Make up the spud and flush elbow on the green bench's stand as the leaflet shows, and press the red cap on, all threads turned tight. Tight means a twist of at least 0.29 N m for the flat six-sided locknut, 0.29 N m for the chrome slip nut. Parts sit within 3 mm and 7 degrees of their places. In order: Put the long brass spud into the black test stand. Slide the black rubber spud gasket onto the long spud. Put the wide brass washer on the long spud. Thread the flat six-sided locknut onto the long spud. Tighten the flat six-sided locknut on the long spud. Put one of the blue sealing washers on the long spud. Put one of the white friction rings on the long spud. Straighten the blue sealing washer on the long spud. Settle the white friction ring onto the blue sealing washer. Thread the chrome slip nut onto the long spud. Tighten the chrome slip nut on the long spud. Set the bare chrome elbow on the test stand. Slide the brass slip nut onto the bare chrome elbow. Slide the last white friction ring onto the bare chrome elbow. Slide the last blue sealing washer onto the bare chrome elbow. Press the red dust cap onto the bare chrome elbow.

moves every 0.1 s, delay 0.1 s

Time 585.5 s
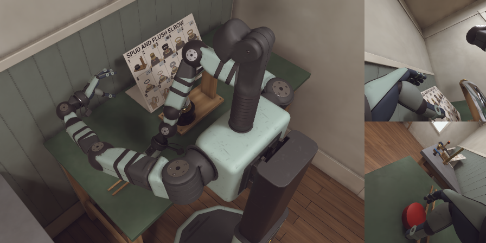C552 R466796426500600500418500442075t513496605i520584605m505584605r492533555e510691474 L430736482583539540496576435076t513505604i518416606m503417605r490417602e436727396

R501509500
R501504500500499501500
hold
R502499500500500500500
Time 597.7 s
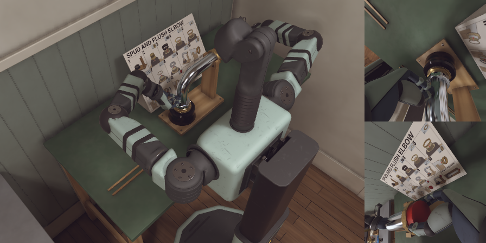C552 R536746540429499430454576546050t514506604i520568605m505570605r491536547e614701500 L489768494566535567486419557000t511464602i519461605m502460604r490458602e446705414

hold
hold
R498499495
R501499497
R503499499
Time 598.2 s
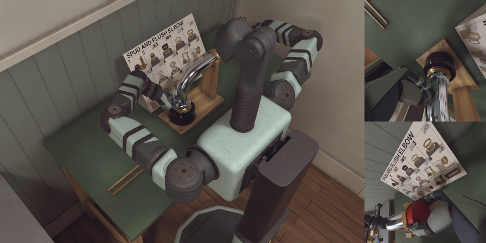C552 R536746541429499430454576545050t514506604i520568605m506570605r491536547e614700500 L489768494566535567485419557000t511464602i519461605m502460604r490458602e446705414

R504500501
R504500501
Lt500501499
Lm499497502
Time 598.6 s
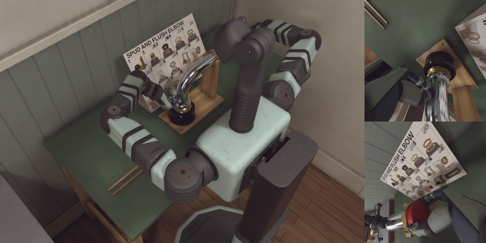C552 R536746541429499429454576545050t514506604i520568605m506570605r491536547e613700501 L489767494566535567485419557000t511465601i519461605m502460604r490458602e446705414

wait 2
R502500499 L502499499
R501500498 L499498496
R500499497 L494497492
R499499496 L488496487t501499501e491503489
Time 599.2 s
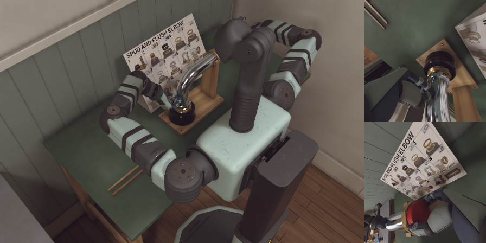C552 R536746541429499429454576545050t514506604i520568605m506570605r491536547e614700501 L489767493566534567485419556000t510465601i519461604m502457606r490458602e445705413

R498499495 L481493480t502489497i500503499m500503499e484500484
R498499495 L477492475t504479490i498510495m501506496
L480492478t504479489i499510495m501506496
R499499496 L486494484t503490495i501506498m501504498
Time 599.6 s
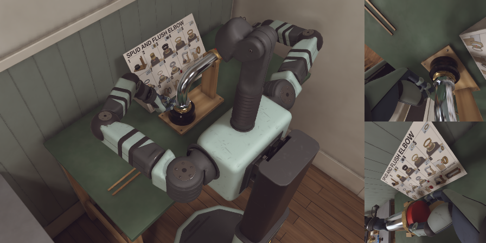C552 R536746540429499429454576545050t514506604i520568605m506570605r491536547e614700500 L481764485566534567485419556000t509460600i516463604m501457606r490458602e438704404

L493497492t503499499i505499501m501503499
Lt502505501i505495502m501501500
hold
hold
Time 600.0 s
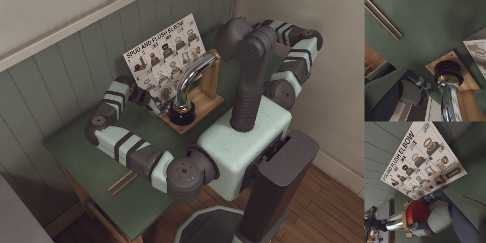C552 R536746540429499429454576545050t514506604i520568605m506570605r491536547e614700500 L479763483566534567485419556000t510462600i520461605m501457606r490458602e437703402

hold
Rt499534493i498485498 Lt502492497i500504498m501504498
R500499497t499518499i499492500m500492499 Lt504481491i497512495m501507496
R501499498t501500500i501500500m500499500 Lt504478488i498513494m501509495
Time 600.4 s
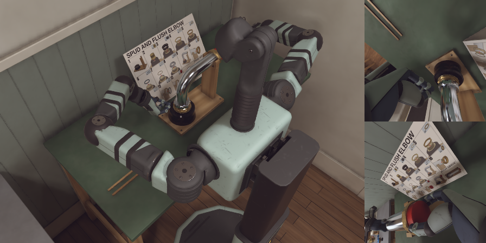C552 R536746540429499429454576545051t513506604i520569605m506570605r491536547e614700500 L479763483566534567485419556000t510461599i518463604m501458605r490458602e437703402

R501500499t500499500i500501500m500501500 Lt503486493i500506498m502506497
R501499498 L500499498t503495498i505501500m502505498
Rt500501500i500501500m500501500 Lt502503501i505496502m502503499
Rt500501500i500501500m500502500 Lt500506501i502493502m501502499
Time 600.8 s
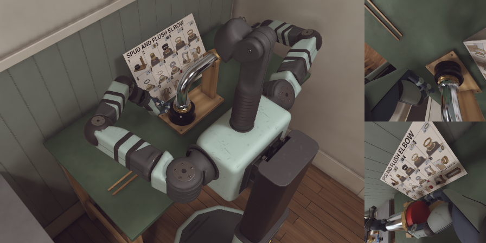C552 R536746540429499429454576545055t514503604i520570605m506571605r491536547e613700501 L478763482566534567485419556000t510459599i520464603m502457606r490458602e437703402

Rt500497500i500505500m500505500 Lt500505501m501502499
Rt499494500i500508500m500508500r500499504 Li500497501
R503499501t498492500i499510500m500510500
R508498505t499493500i499510500m500510500r500499504
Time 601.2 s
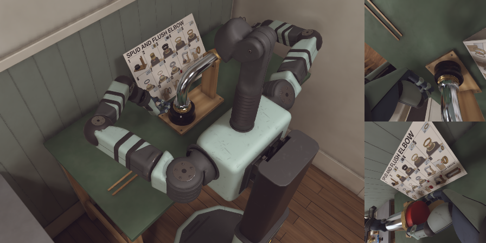C552 R536747541429499429454576545069t513497604i520578606m506579605r491535549e613700501 L478763483566534567485419556000t510463600i520461605m502458606r490458602e437703402

R512498509i500508500r500499504 Lm501502499
R514499511i500504500r501499504
R516499514r501499504
R520498519 Lt500501501
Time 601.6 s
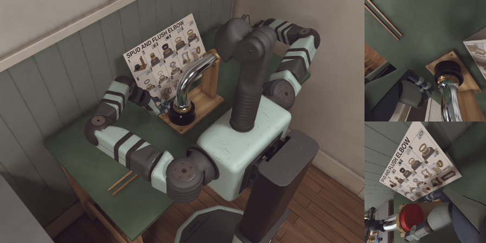C552 R541746546429499429454576545080t513493604i520586605m506586605r492534554e612700502 L478763483566534567485419556000t510464600i520460605m503458605r490458602e437703402

R520498518r500500501 Lt500500501i500499500
R516499513m499500500
R510499506
R504498501
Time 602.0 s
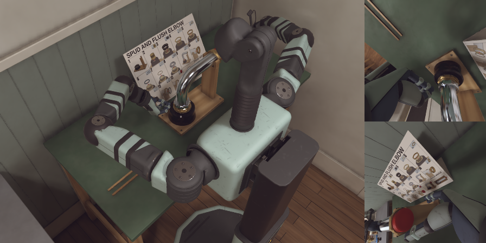C552 R549747554429499429454576545080t513493604i520585606m505586605r492534555e607702504 L478763483566534567485419556000t510464601i520461605m503458605r490458602e437703402

hold
hold
hold
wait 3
R499497496
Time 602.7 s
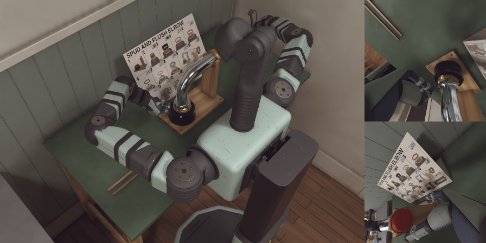C552 R549746554429499429454576545080t513493604i520585606m505586605r492534555e607702505 L478763483566534567485419556000t510464601i519461604m503458605r490458602e437703402

Li500499500
hold
hold
L496497494t501503501i501495502m500498500r499497500
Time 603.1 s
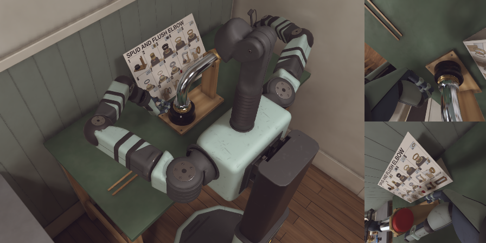C552 R549746554429499429454576545080t513493604i520585606m505586605r492534555e607702504 L478763483566534567485419556000t510464601i519461604m503458605r490458602e437703402

L492495490t500516503i502484504m499487502r499486502
L490493488t501528502i503471504m499472501r499472501
L490493488t500531501i501467501m500471500r500471499
L491493489t501521499i499479499m501481498
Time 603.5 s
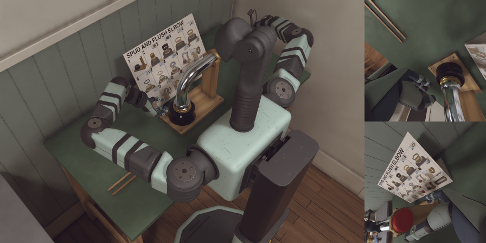C552 R549746554429499429454576545080t513493604i520585606m505586605r492534555e607702504 L474761479566534567485419556039t511487604i522437609m502434607r489433604e434701398

L493495490t501511499i498487497m501490498r501491498
L496497494t501503500i498495498
L498498497t501501501i498495498
Li499498498r500499500
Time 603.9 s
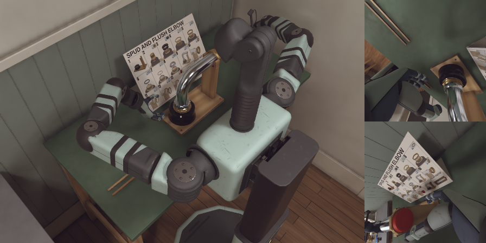C552 R549746554429499429454576545080t513493604i520585606m505586605r492534555e607702504 L472760476566534567485419556060t512498603i519426607m503425605r490425602e433701396

Lt501499501i499499498
Li499500499
hold
hold
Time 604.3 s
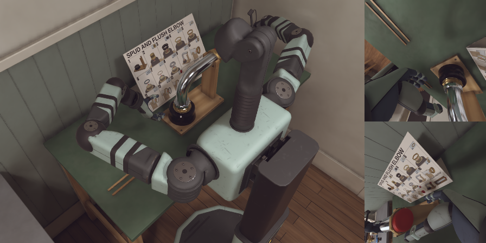C552 R549746554429499429454576545080t513493604i520585606m505586605r492534555e607702504 L472760476566534567485419556060t513497604i518424605m503424605r490424602e433700395

hold
hold
hold
hold
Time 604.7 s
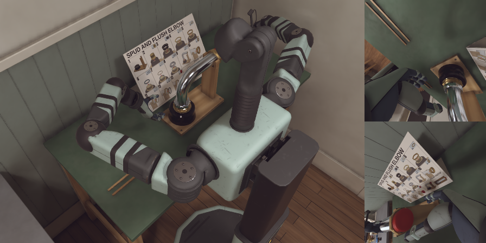C552 R549746554429499429454576545080t513493604i520585606m505586605r492534555e607702504 L472760476566534567485419556060t513497604i517424605m503424605r490424602e433700395

hold
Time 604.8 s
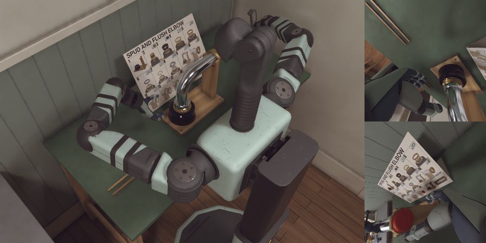C552 R549746554429499429454576545080t513493604i520585606m505586605r492534555e607702504 L472760476566534567485419556060t513497604i517424605m503424605r490424602e433700395

hold
hold
hold
hold
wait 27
done
